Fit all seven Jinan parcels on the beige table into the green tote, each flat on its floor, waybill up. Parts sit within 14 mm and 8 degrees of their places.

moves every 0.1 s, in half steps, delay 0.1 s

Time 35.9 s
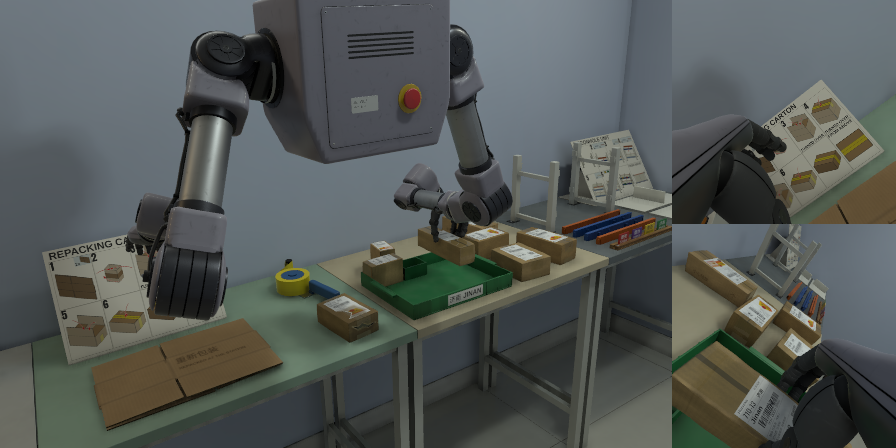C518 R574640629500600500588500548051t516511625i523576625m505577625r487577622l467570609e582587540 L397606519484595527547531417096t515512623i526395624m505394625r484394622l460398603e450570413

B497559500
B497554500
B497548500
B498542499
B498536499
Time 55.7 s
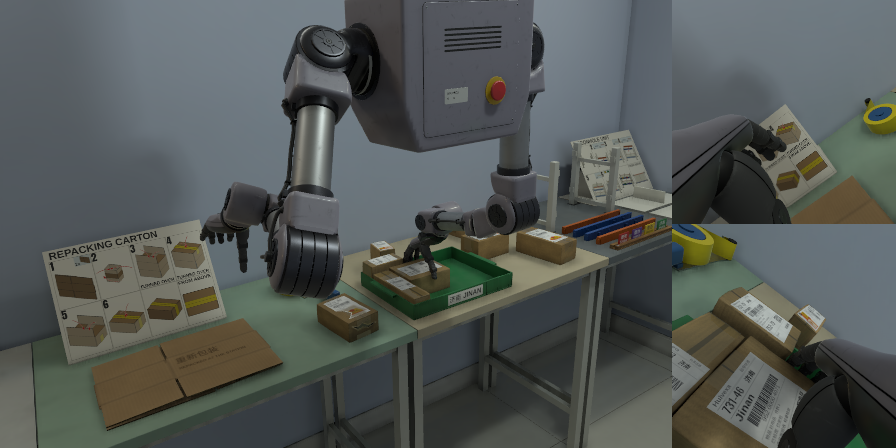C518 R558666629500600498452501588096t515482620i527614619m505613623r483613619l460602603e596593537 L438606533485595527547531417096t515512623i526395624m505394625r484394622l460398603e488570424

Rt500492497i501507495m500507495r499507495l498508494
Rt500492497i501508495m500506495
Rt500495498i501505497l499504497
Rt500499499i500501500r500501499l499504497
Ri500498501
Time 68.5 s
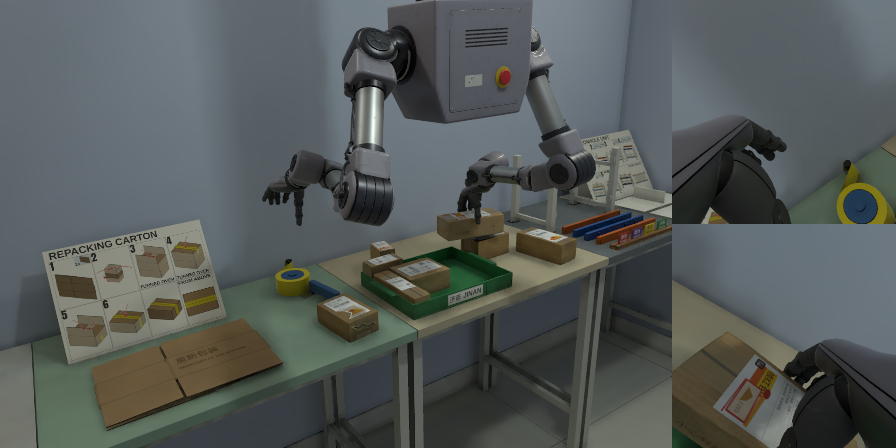C518 R606641677500600500467500594081t515500625i525595625m505596625r485596622l463591608e646582582 L464606608485595527547531417096t515512623i526395624m505394625r484394622l460398603e513570500

R491498460498476501500
R493498474498484501500
R497498487500490500500
hold
hold
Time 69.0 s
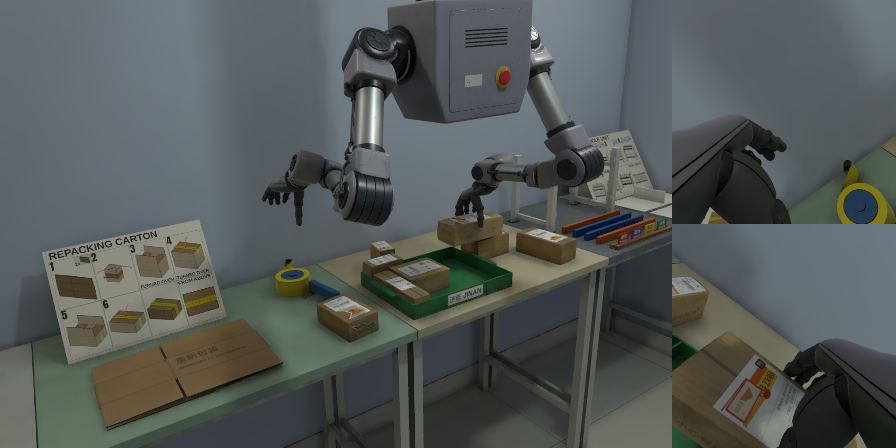C518 R605641669500600500451500587081t515500625i525595625m505596625r485596622l463589609e648578576 L464606608485595527547531417096t515512623i526395624m505394625r484394622l460398603e513570500

hold
R500498500 B497503500
B490510500
B480519500
B470529500
Rr501492501l499502499 B463536500
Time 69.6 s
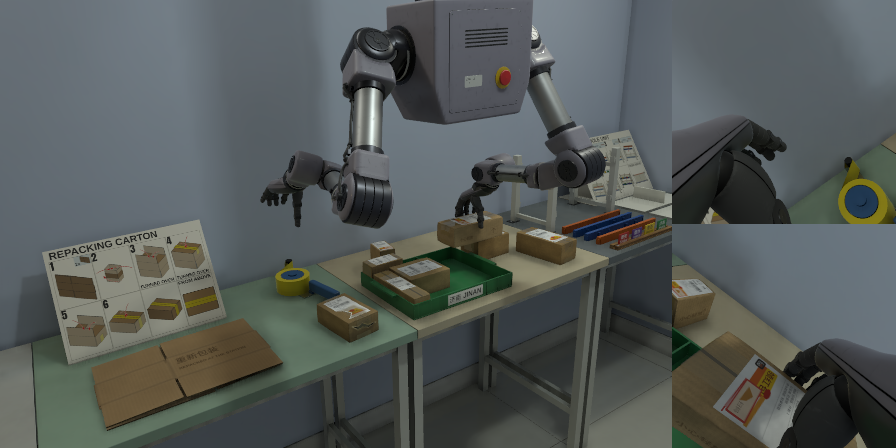C518 R603641665500600500451500587081t515500625i525595625m505596625r485596622l463589609e646578570 L462606603484595527547531417096t515512623i526395624m505394625r484394622l460398603e512570495

B457542500
B455544500
B455544500
B458541500
B464535500
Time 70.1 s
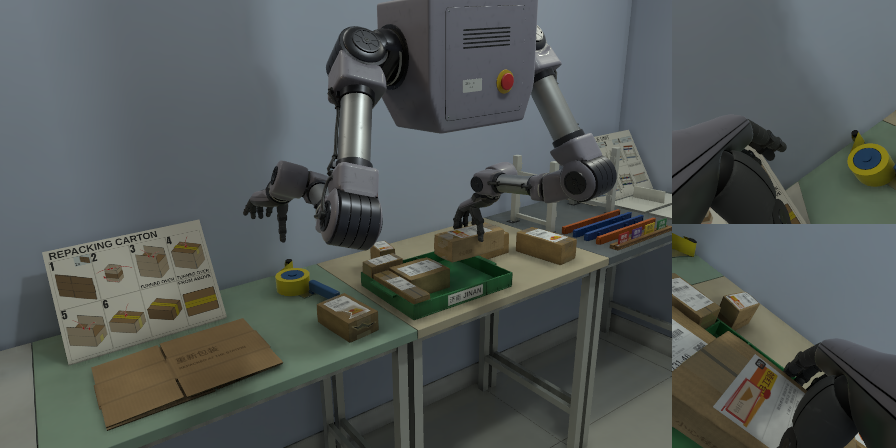C518 R596641635500600500452500587081t515500625i525595625m505596625r485596622l463588609e639578541 L455606574484595527547531417096t515512623i526395624m505394625r484394622l460398603e504570466

Ri498472499r501493500l498503499 B472527500
Ri498472499l498503499 B482517500
Ri498472499l498502499 B492508500
Ri498472500l499500500
Ri498473500l499499500
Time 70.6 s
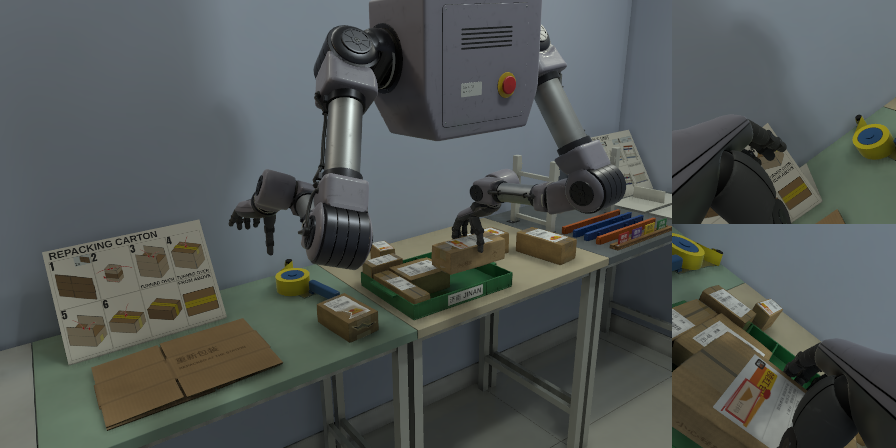C518 R591642617500600500452500587081t515500625i525595625m505596625r485596622l463591608e634578523 L450606556485595527547531417096t515512623i526395624m505394625r484394622l460398603e500570448

Ri498472500l499499500
Ri498472499l499500500
Ri498472499l499500500
Ri498472499l499499500
Rt504546494i498472500l499499500
Ri498472500l499500500
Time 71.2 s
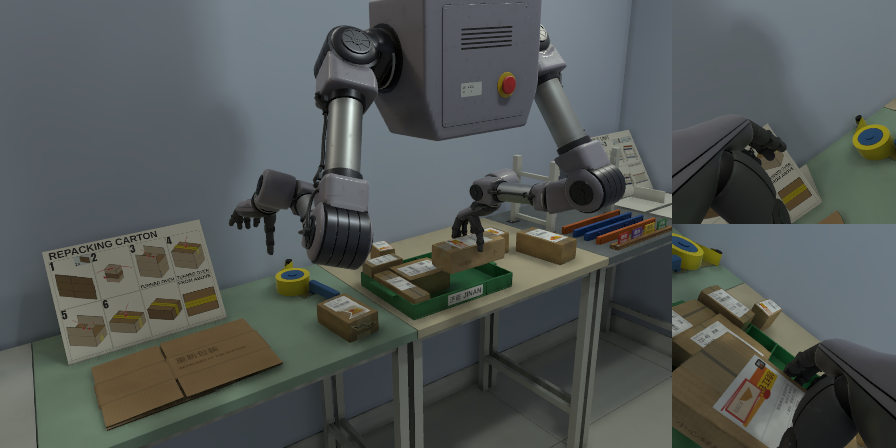C518 R591641618500600500452500587081t515500625i525595625m505596625r485596622l463590608e634578524 L450606557485595527547531417096t515512623i526395624m505394625r484394622l460398603e500570449

Ri498472499l498500500
Ri498472499l499499500
R500498500i498472499l499499500
R500500500i498472499l498500500
R502504499i498472499l498500500
R502506499i498472499l499499500
R502510499i498472499l499499500
R502516499502498499500i498472499l498500500
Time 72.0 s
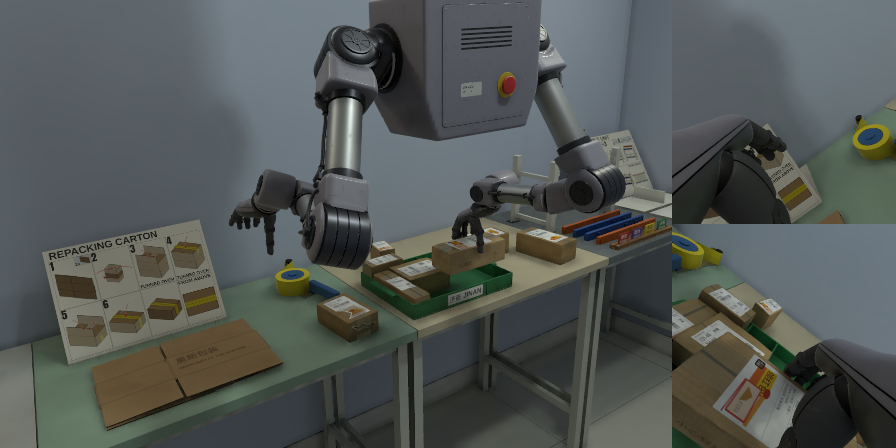C518 R591643618500600500452500587081t516500625i525595625m505596625r485596622l463590608e634578524 L450606557485595527547531417096t515512623i526395624m505394625r484394622l460398603e500570448

R502520499t503546493i498472499l498500500
R500522500t502546494i498472500l498499501
R501524502i498472500l499499501
R500524503i498473500l499499500
R500526503t503546494l498499500
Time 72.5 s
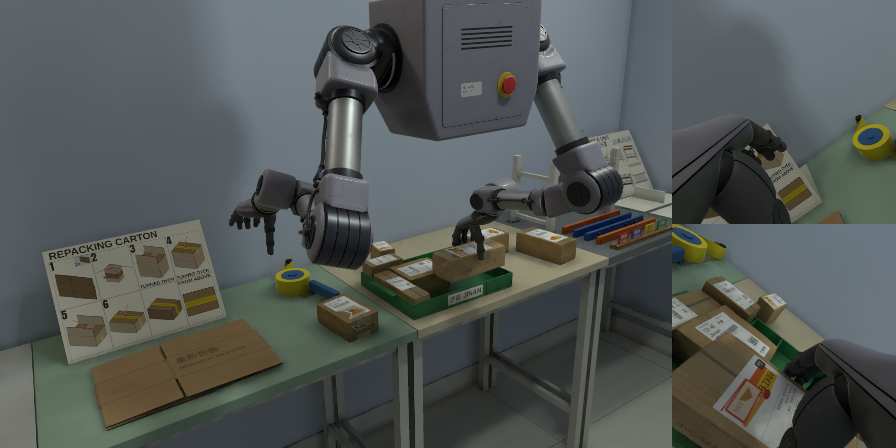C518 R591648617501600501451499587081t515500625i525595626m505596625r485596622l463590609e633579524 L450606557484595527547531417096t515512623i526395624m505394625r484394622l460398603e500570448

R498528504i498472499l498501500
R498530504i498472499l498502499
R498534501i498472499l498502499
R500538497i498473500l498500500
R502538496i498473500l498500500
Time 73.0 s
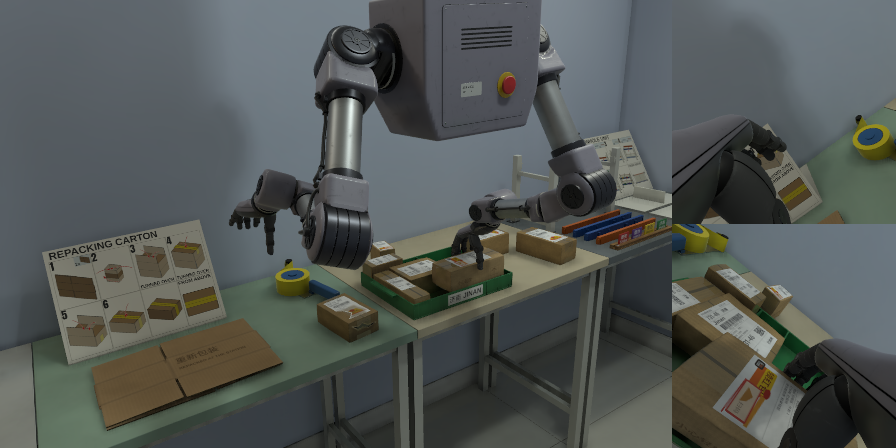C518 R591657618501600501451499587081t515500625i525595626m505596625r485596622l463590608e631581526 L450606557484595527547531417096t515512623i526395624m505394625r484394622l460398603e500570448

R502530499t504546494i498473500l498499500
R502522499i498472499l498499500
R502514499i498472499l498501500
R502508499i498472499l497502499
Ri498472499l497502499
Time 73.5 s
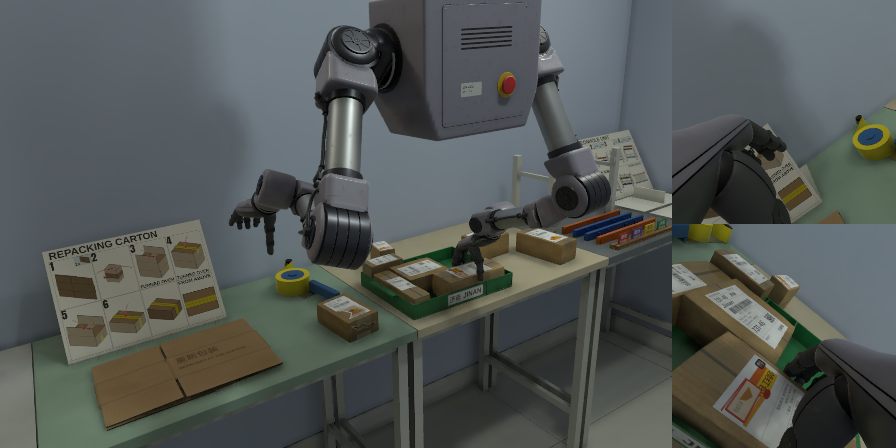C518 R592664617501600501451499587081t515500625i525595626m505596625r485596622l463589609e629582528 L450606557484595527547531417096t515512623i526395624m505394625r484394622l460398603e500570448

Ri498472500l498500500
Rt503546494i498473500l498500500
Ri498473500l498499500
Ri498472500l498499500
R500500500t501524500i499486501m500493500r500496500l499501500
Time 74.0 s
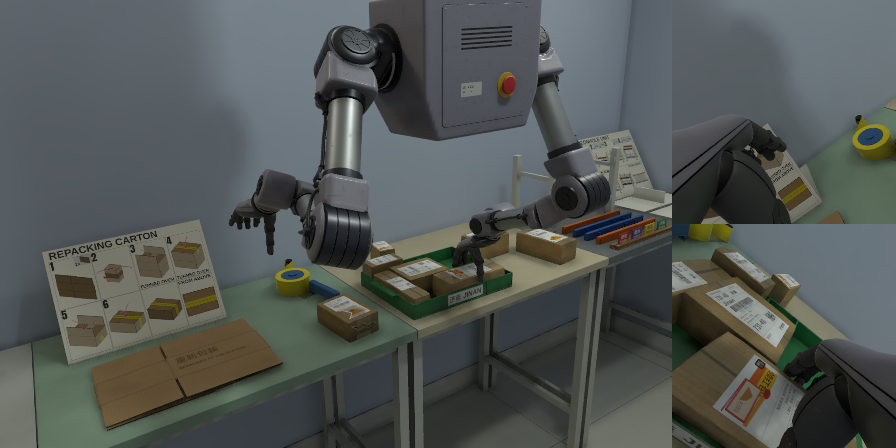C518 R592665617501600501451500587081t515500625i525595626m505596625r485596622l463590609e629582528 L450606557485595527547531417096t515512623i526395624m505394625r484394622l460398603e500570448

Rt500501500i500499500m500500501r500501500
Rt500499500i500501500m500501500l499503499
Rr500501500
Rt500501500i500501500m500501499r500501500l500502499
Rt500500501m500501500r500502500
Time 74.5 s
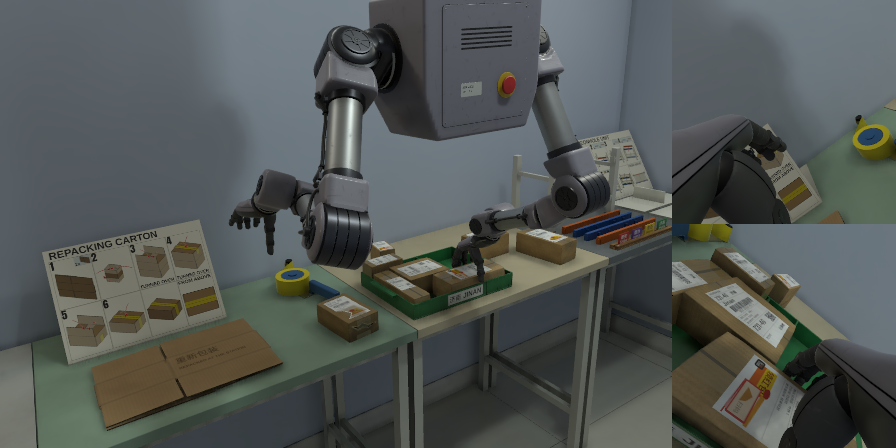C518 R592665617501600501451499587086t515497624i525597625m505597625r485597622l463592608e629582528 L450606557485595527547531417096t515512623i526395624m505394625r484394622l460398603e500570448

Rt500496500i500505500m500505500r500505500l499504498
Rt500493499i501506499m500506500r499506500l498508496
Ri500504500
Rt500497499
Rl499506497
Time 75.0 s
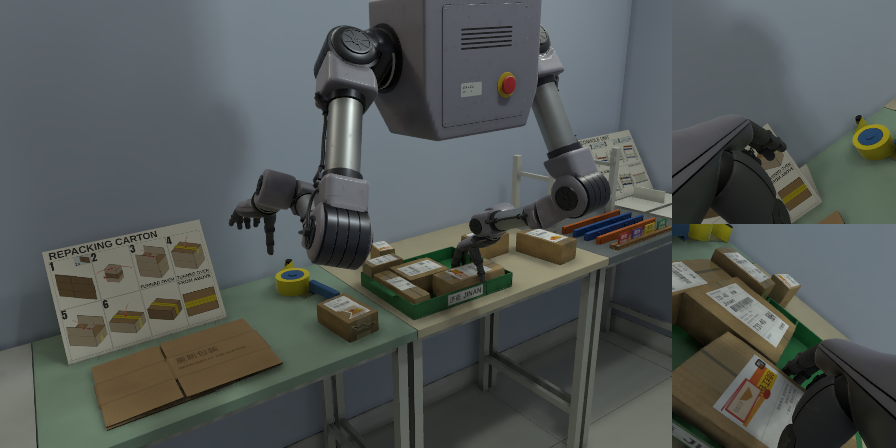C518 R592665617501600501451499587096t515490624i526604625m505603625r484604622l462595607e629582528 L450606557485595527547531417096t515512623i526395624m505394625r484394622l460398603e500570448

Rl499506497
R504500502
R511500506
R526500515
R542500524
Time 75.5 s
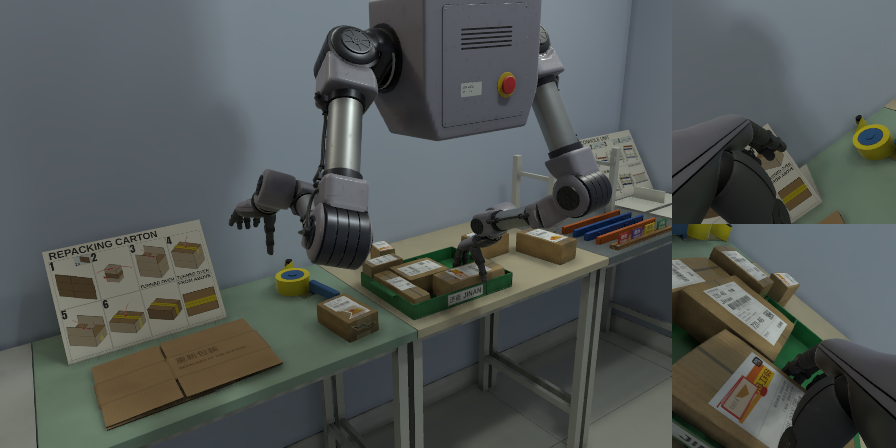C518 R593665618501600501451499587096t515490623i526603625m505604625r484604622l461598605e630582529 L450606557485595527547531417096t515512623i526395624m505394625r484394622l460398603e500570448

R553500528
R558498529
R548498525
R534498521
R518500511
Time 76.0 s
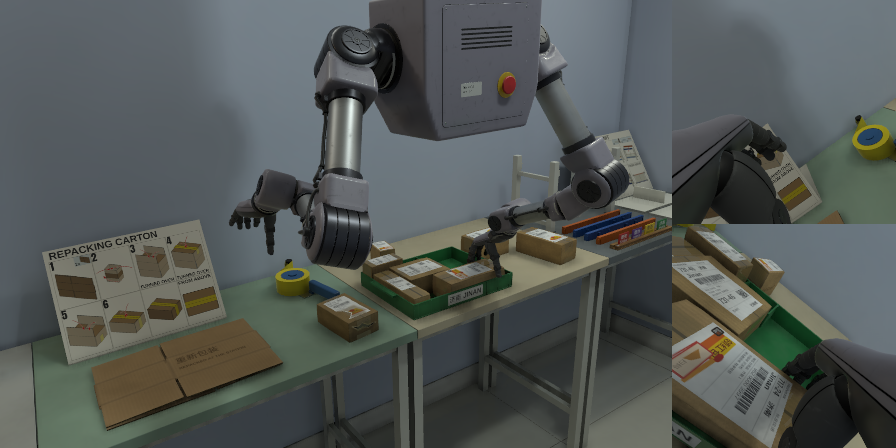C518 R606665625501600501451500587096t515490623i526603625m505604625r484604622l461599605e643579537 L450606557485595527547531417096t515512623i526395624m505394625r484394622l460398603e500570448

hold
hold
R500500500t500505501i500498500m500498500r500498500l500498501
Rt500509501i499495500m500495500r500495500l501495502
Ri499495500m500495500
Rt500506500i500495500m500495500r500495500l501496502
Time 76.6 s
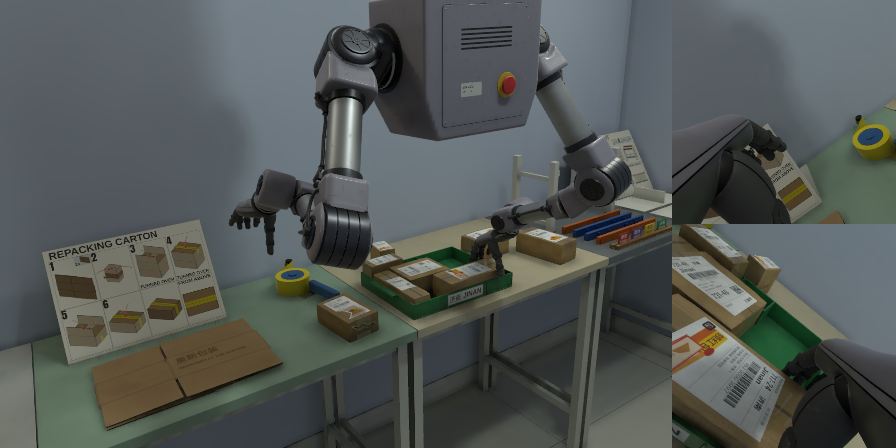C518 R607665626501600501451499587091t515495624i525600625m505601625r484601622l462596606e645579538 L450606557485595527547531417096t515512623i526395624m505394625r484394622l460398603e500570448

Rt499500500i499495500m500495500r500495500l501497501
Rt500499500i500499500m500495500r500495500l501495501
Rt500511501i500496501m500499500r500495500l500501500
Rt501531500i499488502m500496501r500498500l500502499
Rt502547495i498478501m500491500r500495501
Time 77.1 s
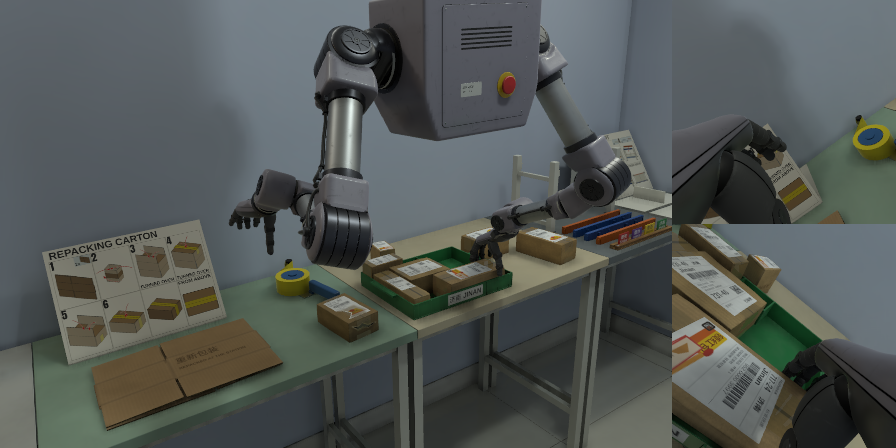C518 R607665626501600501451499587085t515497624i525596625m505596625r485595621l463588609e645579538 L450606557485595527547531417096t515512623i526395624m505394625r484394622l460398603e500570448

Rt503550492i498474500m500487499r500493501
Rt504548492
R496500498r500493501
R488500495
R475500487i498473500
R464500481
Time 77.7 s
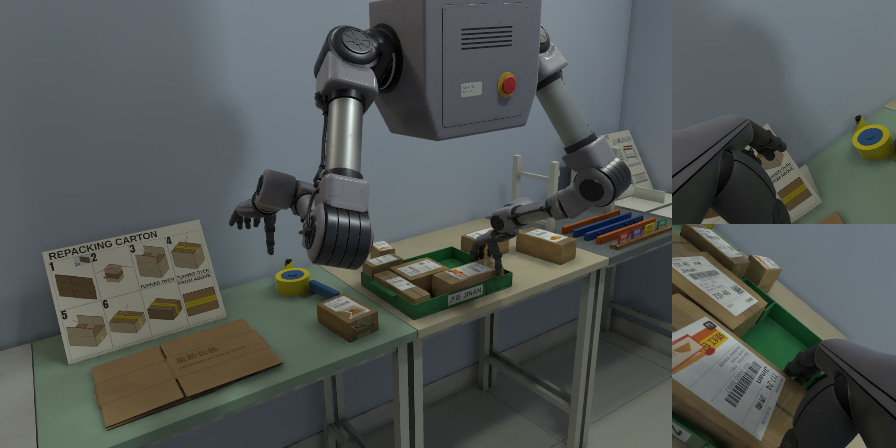C518 R607665626501600501451500587081t514501625i525597625m505597625r485597622l463590608e644579538 L450606557485595527547531417096t515512623i526395624m505394625r484394622l460398603e500570448

R455500476
R451500474
R454500474
R460500479
R473500484
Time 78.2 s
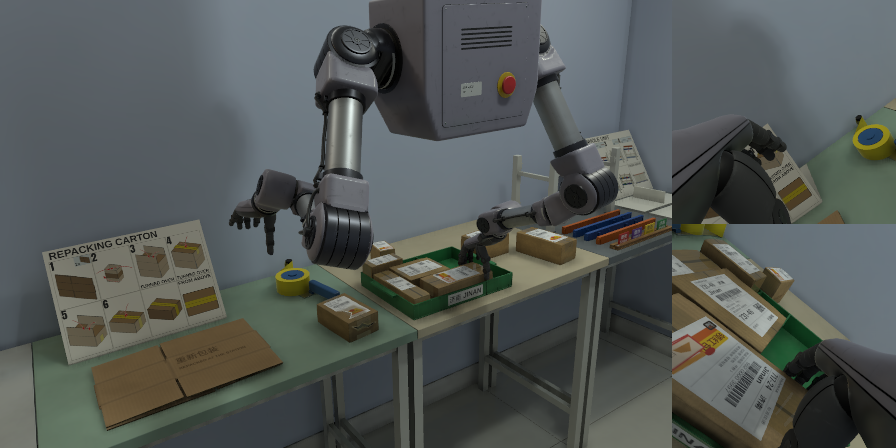C518 R596665620501600501451500587081t514501625i525597625m505597625r485597622l463590608e634581531 L450606557484595527547531417096t515512623i526395624m505394625r484394622l460398603e500570449

R482500492
R493500495
Rt505546492
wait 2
Rt502524499i499486501m500493500r500496500
Rt499500500i500500501m500500501r500501500
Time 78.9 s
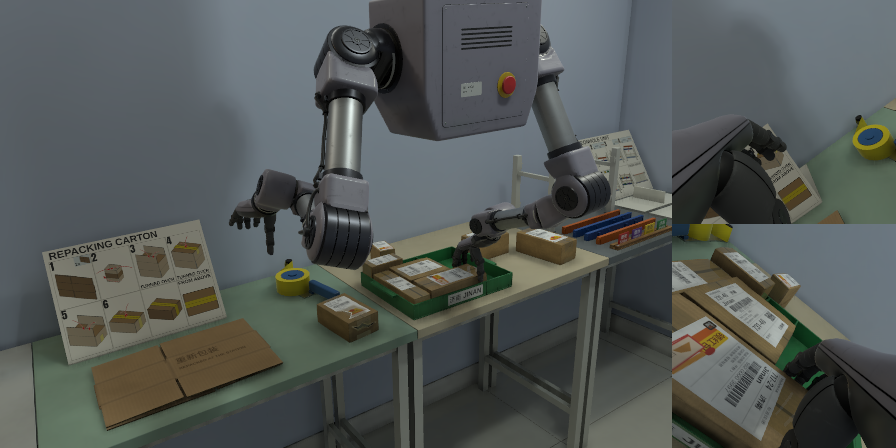C518 R592665617501600501451499587081t514501624i525597625m505597625r485597622l463590608e629582528 L450606557485595527547531417096t515512623i526395624m505394625r484394622l460398603e500570448

Rt500499500i500501500m500501500l500501500
Rm500501500r500501500
Ri500500499r500501500
Rt500500501i500501500m500501500r500502500
Rt500496500i500502501m500505500r500505500l499503499
Rt501490499i501506500m500508500r499506500l498507497
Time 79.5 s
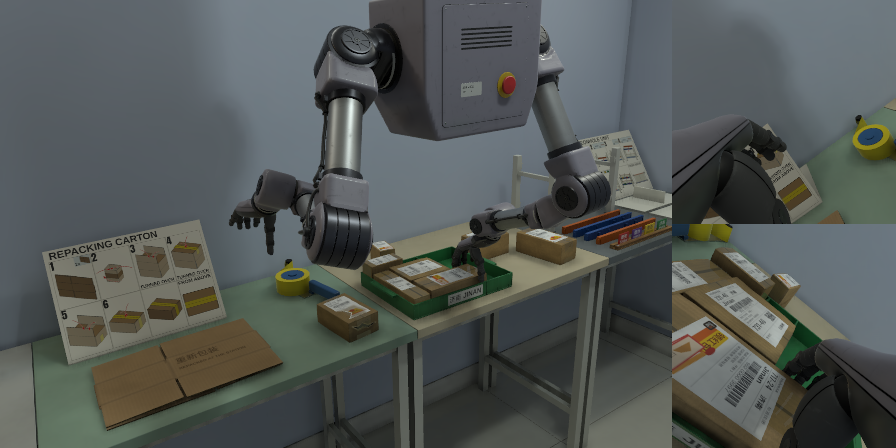C518 R592665617501600501451499587087t514498625i525600625m505600625r484600622l463592608e629582528 L450606557485595527547531417096t515512623i526395624m505394625r484394622l460398603e500570448

Rm500506500r500505500l498509496
Rt501496499i500503499m500502500
Rm500499500r500499500
Rm500498500
Rr500499500
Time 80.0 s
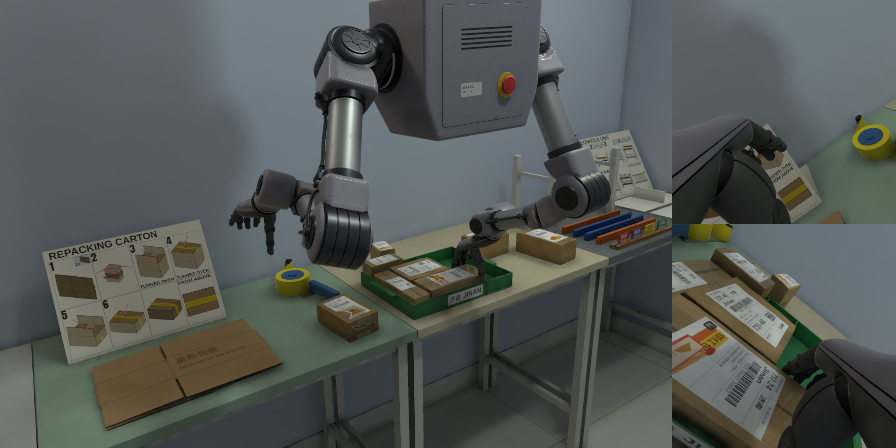C518 R592665617501600501451499587096t515490623i526606624m505605625r484604622l460601604e629582528 L450606557485595527547531417096t515512623i526395624m505394625r484394622l460398603e500570448

Ri500499500
Ri500498501
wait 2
R500494500
R500484500
R500464503
R504450510i500499500m500499500r500499500l500499500
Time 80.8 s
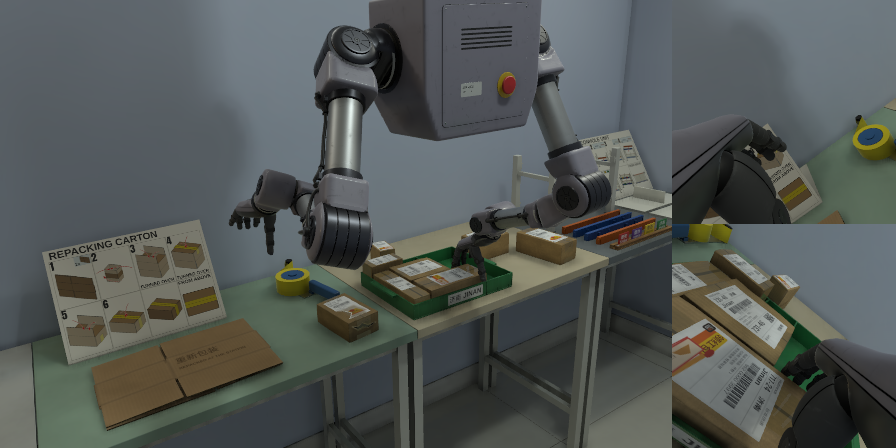C518 R592663617501600501451499587096t515490623i526604625m505604625r484604622l460601604e630582528 L450606557485595527547531417096t515512623i526395624m505394625r484394622l460398603e500570448

R512444529t500498500i500502500m500502500r500502500l500501499
R522452550
R532466576
R539484593
R544494605
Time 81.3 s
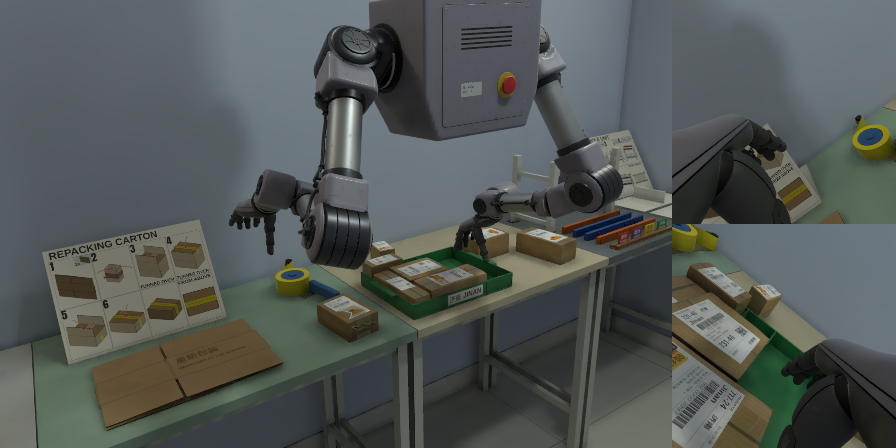C518 R596652627501600501451499587096t515488623i526604625m505606626r484606622l460602603e639581535 L450606557485595527547531417096t515512623i526395624m505394625r484394622l460398603e500570448

R545498607498500501500
R546500608
R546500608500498500500
R545500607
R545498609
